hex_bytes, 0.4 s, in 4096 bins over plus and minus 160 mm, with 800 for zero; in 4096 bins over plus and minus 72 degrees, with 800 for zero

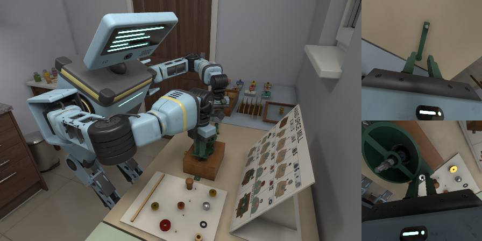R 59 463 611, 1 100 0, 60 0 -80, 18. L 184 519 975, 0 100 0, -100 0 7, 30. Base. Camera 577, -1 48 88, 100 3 0

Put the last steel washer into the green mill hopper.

801811800800800800CB7800800800800800800B94800800800
